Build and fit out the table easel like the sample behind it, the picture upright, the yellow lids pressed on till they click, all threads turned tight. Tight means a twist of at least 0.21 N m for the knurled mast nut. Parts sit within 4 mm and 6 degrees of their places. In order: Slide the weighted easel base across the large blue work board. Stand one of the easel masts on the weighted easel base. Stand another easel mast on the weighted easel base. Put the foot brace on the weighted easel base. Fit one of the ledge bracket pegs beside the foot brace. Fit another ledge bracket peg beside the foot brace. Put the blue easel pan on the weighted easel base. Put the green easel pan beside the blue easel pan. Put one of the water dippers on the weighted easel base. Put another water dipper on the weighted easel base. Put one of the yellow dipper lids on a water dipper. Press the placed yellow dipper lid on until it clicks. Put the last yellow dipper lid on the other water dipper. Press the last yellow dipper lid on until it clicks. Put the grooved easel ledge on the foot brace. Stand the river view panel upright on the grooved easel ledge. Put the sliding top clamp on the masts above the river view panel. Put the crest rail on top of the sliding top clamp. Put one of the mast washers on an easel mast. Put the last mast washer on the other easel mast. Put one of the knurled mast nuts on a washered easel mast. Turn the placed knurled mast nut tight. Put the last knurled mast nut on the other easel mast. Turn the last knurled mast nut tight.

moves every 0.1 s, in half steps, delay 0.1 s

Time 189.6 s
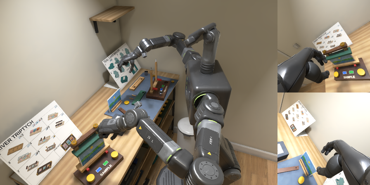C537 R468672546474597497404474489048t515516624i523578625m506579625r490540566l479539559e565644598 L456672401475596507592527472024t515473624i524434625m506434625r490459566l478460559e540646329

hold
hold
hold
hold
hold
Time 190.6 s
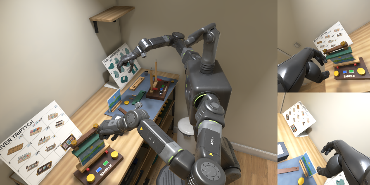C537 R468672545474597497404474488048t515516624i523578625m506579625r490540566l479539559e564645599 L456672400475596508592526472024t515473624i524434625m506434625r490459566l478460559e542646330

E494503
E478511
E462519
E458521
E470515
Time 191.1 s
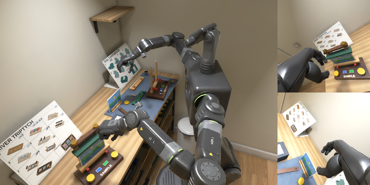C537 R468672545474597497404474488048t515516624i523578625m506579625r490540566l479539559e564645599 L456672400475596508592526472024t515473624i524434625m506434625r490459566l478460559e542646330

hold
hold
hold
hold
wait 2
R508512524499508497500
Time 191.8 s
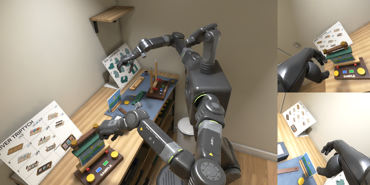C537 R468672545474597497404474488048t515516624i523578625m506579625r490540566l479539559e564645599 L456672400475596508592526472024t515473624i524434625m506434625r490459566l478460559e542646330

R516526552498516496500
R524542579496524495500
R531550595497530493500
R533556606498534492500
R532558610497534491500
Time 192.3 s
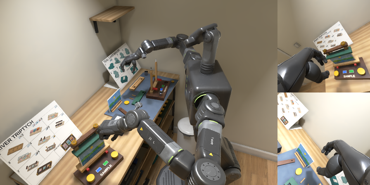C537 R473681561478598499403478506048t515516624i523578625m506579625r490540566l479539559e573649600 L456672400475596508592526472024t515473624i524434625m506434625r490459566l478460559e542646330

R533558613496534492500
R534558611497534493500
R534558611498534492500
R534558611498532492500
R532556610498532492500e531512494
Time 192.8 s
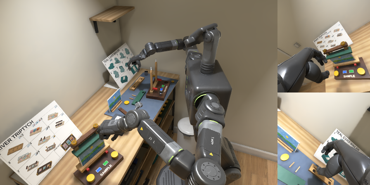C537 R482696590485599501407485535048t515516624i523578625m506579625r490540566l479539559e587654600 L456672400475596508592527472024t515473624i524434625m506434625r490459566l478460559e542646330

R533556613498532492500e521512494
R531556612497532493500e514510497
R533554613497532493500
R534556611497530493500
R532554610499528494500
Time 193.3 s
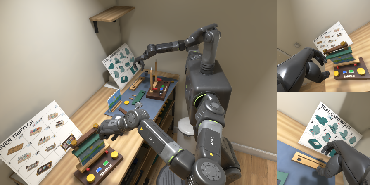C537 R491710619492600502420493559048t515516624i523578625m506579625r490540566l479539559e593656599 L456672400475596508592526472024t515473624i524434625m506434625r490459566l478460559e542646330

R531554612499528494500
R531554612499528494500
R534556611499528494500
R531556605499526494500
R528554595499524494500
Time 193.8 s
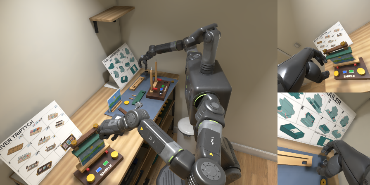C537 R499725647497600500436498577048t515516624i523578625m506579625r490540566l479539559e588655600 L456672400475596508592527472024t515473624i524434625m506434625r490459566l478460559e542646330

R522550579501520496500
R513546552501512498500
R507542529501508498500
R504526512
hold
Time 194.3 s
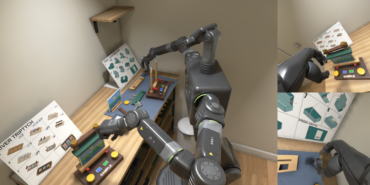C537 R504738662500600500446500584048t515516624i523578625m506579625r490540566l479539559e576655600 L456672400475596507592526472024t515473624i524434625m506434625r490459566l478460559e542646330

hold
hold
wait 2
R499498494
hold
R499496494
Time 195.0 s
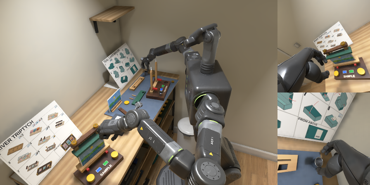C537 R504738662500600500447500585048t515516624i523578625m506579625r490540566l479539559e575656600 L456672400475596507592526472024t515473624i524434625m506434625r490459566l478460559e542646330

hold
hold
hold
R499512497
R499524497
R499532497
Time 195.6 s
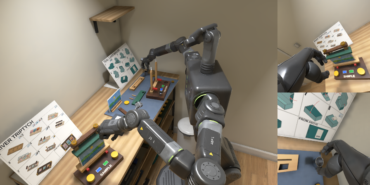C537 R504740662500600500447500585048t515516624i523578625m506579625r490540566l479539559e575656600 L456672400475596507592526472024t515473624i524434625m506434625r490459566l478460559e542646330

R499526497
R499522497
R499514497
R500506500
hold
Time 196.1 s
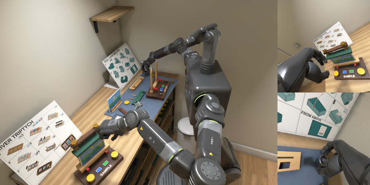C537 R504746661500600500447500585048t515516624i523578625m506579625r490540566l479539559e571657600 L456672400475596507592526472024t515473624i524434625m506434625r490459566l478460559e542646330

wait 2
Rt500506500i500495500m500494500
Rt500511500i500489500m500489500
Rt500512500i500489500m500488500
Rt500502500i500500501m500499500
Rt501505499i500501500m500499499r500500498l500500499
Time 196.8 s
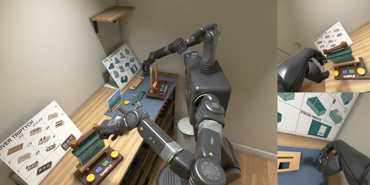C537 R504746662500600500447500585031t515524625i524569625m506570626r490540566l479539559e571657600 L456672400475596507592526472024t515473624i524434625m506434625r490459566l478460559e542646330

R499498497t501512497i499498499m500496498r500500497l500500497
Rt501514496i499494498m500493497l501500497
Rm500492497r500500497
Rt500514497i500492499m500489497r500500497l501501498
Ri500493499l500500498
